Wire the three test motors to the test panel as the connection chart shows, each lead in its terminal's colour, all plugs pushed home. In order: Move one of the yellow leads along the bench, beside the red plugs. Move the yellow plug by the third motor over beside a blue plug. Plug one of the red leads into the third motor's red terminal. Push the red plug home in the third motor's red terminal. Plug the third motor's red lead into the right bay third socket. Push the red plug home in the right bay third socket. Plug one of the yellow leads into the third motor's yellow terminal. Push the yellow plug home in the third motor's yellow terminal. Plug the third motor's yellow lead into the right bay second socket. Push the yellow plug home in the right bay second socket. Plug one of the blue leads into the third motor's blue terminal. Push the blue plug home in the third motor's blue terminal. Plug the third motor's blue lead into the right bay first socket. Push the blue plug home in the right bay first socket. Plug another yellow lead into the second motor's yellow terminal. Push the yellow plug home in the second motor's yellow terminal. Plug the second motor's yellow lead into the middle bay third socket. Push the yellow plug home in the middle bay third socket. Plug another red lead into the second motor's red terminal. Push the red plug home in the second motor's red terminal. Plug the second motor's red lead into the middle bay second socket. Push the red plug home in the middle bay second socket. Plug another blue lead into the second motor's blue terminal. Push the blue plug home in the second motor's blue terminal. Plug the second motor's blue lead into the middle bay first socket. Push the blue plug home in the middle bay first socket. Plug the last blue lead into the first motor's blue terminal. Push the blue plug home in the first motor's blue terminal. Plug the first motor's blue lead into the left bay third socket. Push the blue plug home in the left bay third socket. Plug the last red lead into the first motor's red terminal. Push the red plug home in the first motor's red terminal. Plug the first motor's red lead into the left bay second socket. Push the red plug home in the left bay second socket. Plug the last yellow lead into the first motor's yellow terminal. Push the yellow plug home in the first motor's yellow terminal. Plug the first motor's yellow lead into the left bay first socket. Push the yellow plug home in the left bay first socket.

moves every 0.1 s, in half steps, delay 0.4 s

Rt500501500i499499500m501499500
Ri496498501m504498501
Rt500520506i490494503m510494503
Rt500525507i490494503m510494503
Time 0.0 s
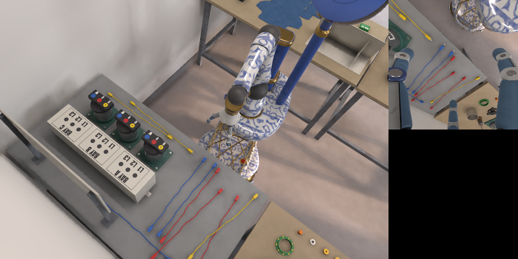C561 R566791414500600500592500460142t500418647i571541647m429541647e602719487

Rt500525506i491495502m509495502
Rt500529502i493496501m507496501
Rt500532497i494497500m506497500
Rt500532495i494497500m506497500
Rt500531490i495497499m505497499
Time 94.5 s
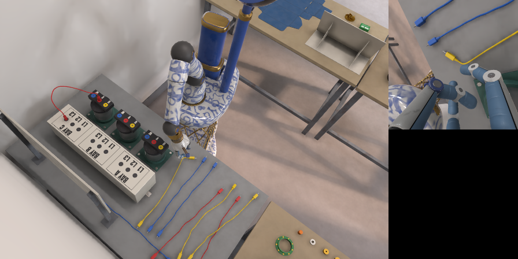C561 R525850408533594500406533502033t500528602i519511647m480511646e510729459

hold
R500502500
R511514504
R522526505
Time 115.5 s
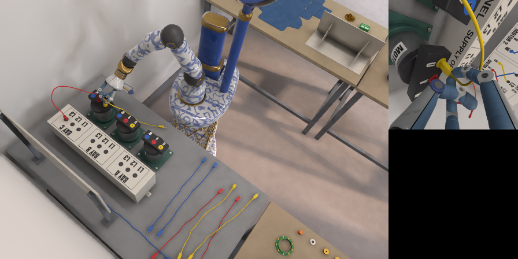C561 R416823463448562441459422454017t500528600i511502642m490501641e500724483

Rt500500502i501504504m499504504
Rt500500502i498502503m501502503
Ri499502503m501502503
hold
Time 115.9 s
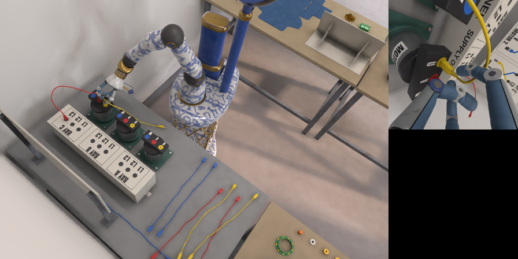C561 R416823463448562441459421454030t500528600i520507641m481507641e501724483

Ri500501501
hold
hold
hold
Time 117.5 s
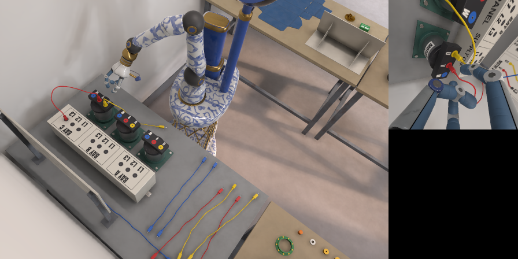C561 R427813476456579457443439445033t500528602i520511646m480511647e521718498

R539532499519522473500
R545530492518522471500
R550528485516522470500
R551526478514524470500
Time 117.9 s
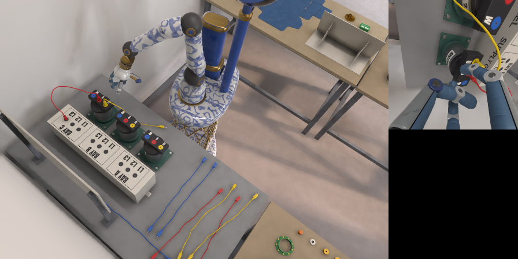C561 R432822481470593479424463447033t500528602i520511646m480511647e518719494

R554526474512526471500
R554526467512526471500
R556526465510524471500
R555526463508524470500
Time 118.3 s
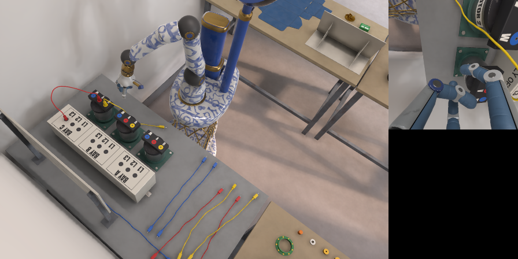C561 R442829480488599494411486457033t500528602i520511646m480511647e516719489

R555526463506526470500
R552526460506526470500
R552526460504526470500
R552526460501526469500
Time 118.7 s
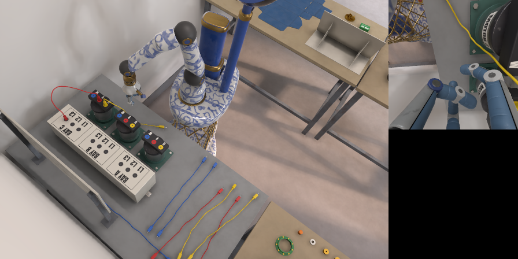C561 R453834474505600502404506472033t500528602i520511646m480511647e513721483

R555526461499526469500
R555532463498526472500
R552546468497522476500
R545558473498516480500e463534453
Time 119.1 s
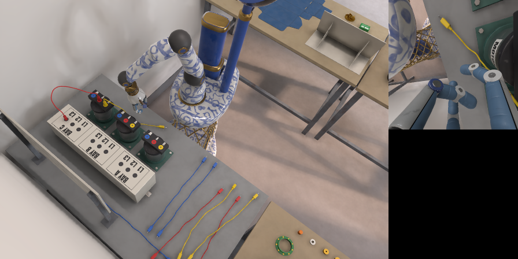C561 R467840464530595503405530493033t500528602i520511646m480511647e506725472

R531560485497510488500e466534458
R519552494
R508530500
R502510502
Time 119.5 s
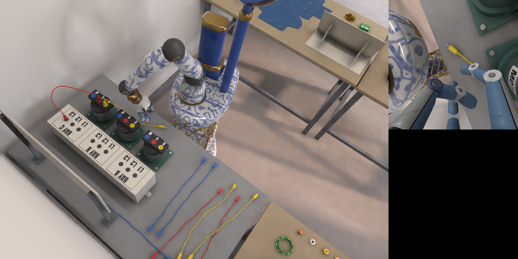C561 R477846458546589497411546507033t500528602i520511646m480511647e501729466

hold
R500500500
R502502500
R509512496
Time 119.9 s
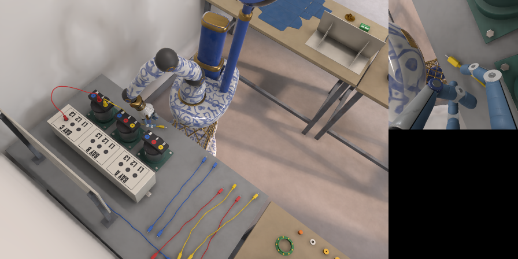C561 R482857455550586494414551511033t500528602i520511646m480511647e495735459

R519522494
R523528493
R519528494
R516526497
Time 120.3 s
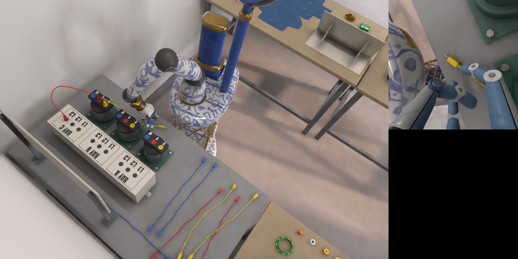C561 R483857455550586494414550510033t500528602i520511646m480511647e495735459

R512522499500500502500
R506514499
R502504500
Ri500501501
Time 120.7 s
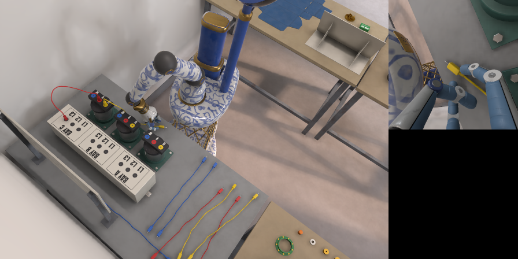C561 R486862454550586494414550510033t500528602i520511646m480511647e494737457

Ri500501502m500502501
Ri493497501m508497501
Ri485492492m511495498
Ri486493492m509496497
Ri490494493m506497497
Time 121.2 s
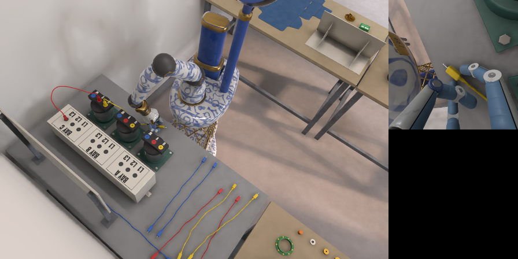C561 R488865454549587494414550511032t500528602i519511646m480511646e493738455

Ri494499497
hold
Ri495501498
Rt500500498
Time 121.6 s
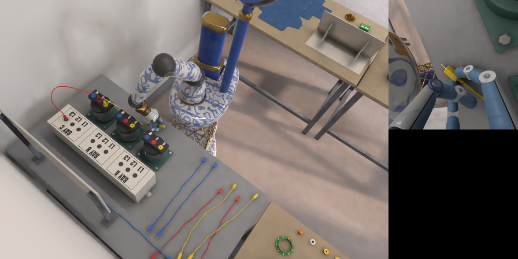C561 R488866454549587494414550511021t500528602i511504642m485507646e493738455

hold
hold
hold
Ri486493491m515494492
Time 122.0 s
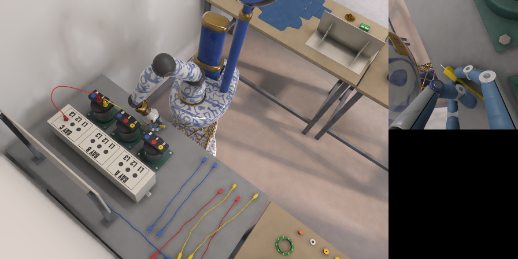C561 R488865454549587494414550511022t500528602i511505643m485507646e493738455

Rt500500501m515493492
Rt500500502
Ri486498492m514498494
hold
Rt500500498
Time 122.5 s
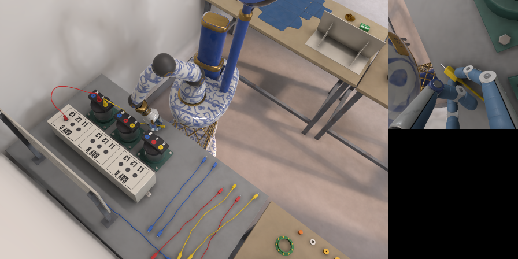C561 R488865454549587494414550511020t500528600i511503642m486505645e493738455

Rt500500497
hold
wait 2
R494474501498500502500
R488448501499500506500
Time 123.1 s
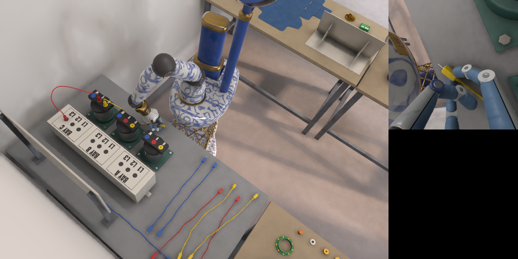C561 R488865454549587494414550511019t500528599i511501642m486502645e493738455

R480426502501502512500
R472418502504504518500
R462408504506506525500
R456402504505506532500
R452400505505506534500
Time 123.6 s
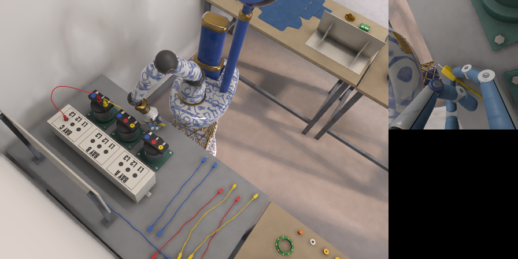C561 R487860454547588494413548510019t500528599i511501642m486502645e497734459

R451400503507508533500
R449400503508508535500
R449400503508508535500
R449398503510508535500
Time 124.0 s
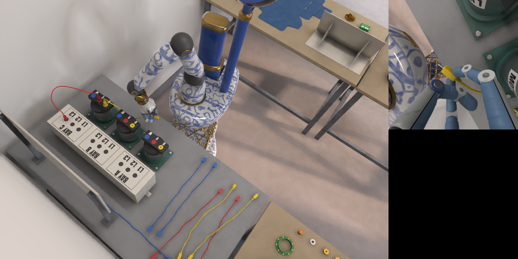C561 R479841455531595494406531515019t500528599i511501642m486502645e513723475

R449400501510508535500
R449400501510508535500
R451400503510508535500
R451400503512508534500
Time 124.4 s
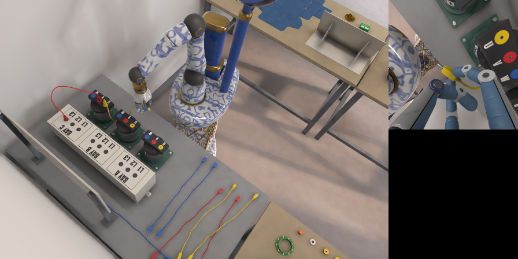C561 R468821456506600498402507521019t500528599i511501642m486502645e523718496

R449400501512508534500
R449400501512508534500
R449400501512508534500
R445404502514510536500
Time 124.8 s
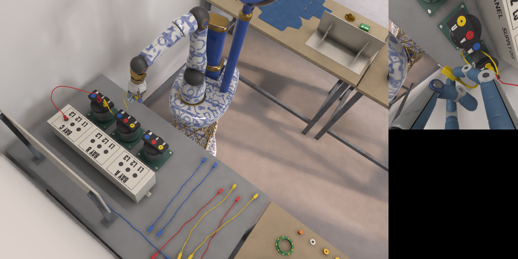C561 R456797457479598505406478527019t500528599i511501642m486502645e528719507

R438410499514512536500
R429424495514514536500
R421442493516516533500
R407476488515520529500
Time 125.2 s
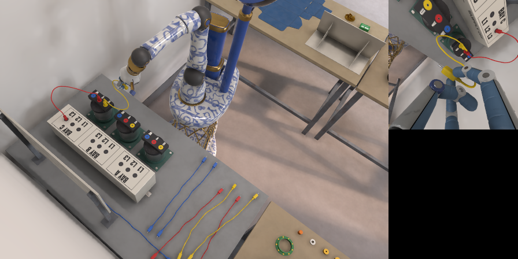C561 R445776458457589514416455530019t500528599i511501642m486502645e529718506

R398510484513522524500
R401540481510522518500
R409562479507520515500
R418574473507516513500
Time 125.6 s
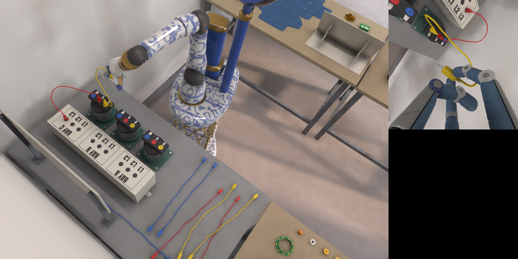C561 R431762458442577526430436532019t500528599i511501642m486502645e526718498

R423580468509510512500
R428584463509504512500
R436586459507500513500e455552418
R443590455507496513500
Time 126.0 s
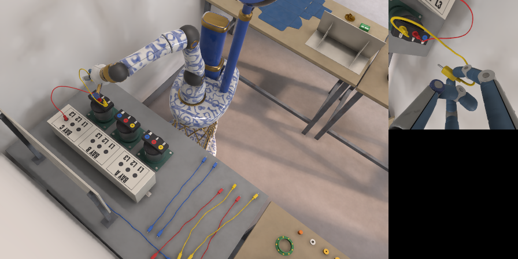C561 R409770454439566543446425538019t500528599i511501642m486502645e512723472

R448592452509494512500
R450592450509492512500
R452594451507490511500
R457592454507490513500
